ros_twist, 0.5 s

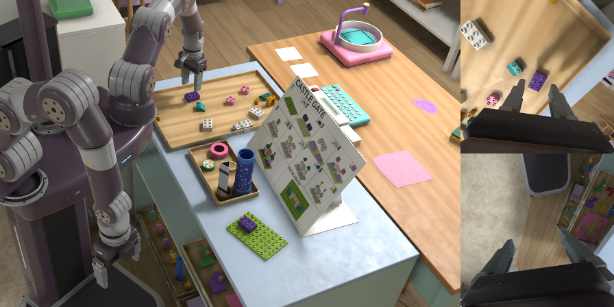R 322 -133 148, 0 0 -100, 0 100 0, 94. L -97 628 78, 0 -1 -100, -100 5 0, 49. Base. Camera 985 -687 1325, -41 61 -68, 79 61 7

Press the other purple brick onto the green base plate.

right_twist: {linear: {x: 0.000, y: 0.000, z: 0.000}, angular: {x: 0.00, y: 0.00, z: 0.00}}
right_gripper: {position: 0.094}
left_twist: {linear: {x: -0.005, y: 0.004, z: -0.007}, angular: {x: 0.00, y: 0.00, z: -0.02}}
left_gripper: {position: 0.049}
cmd_vel: {linear: {x: 0.000, y: 0.000}, angular: {z: 0.000}}
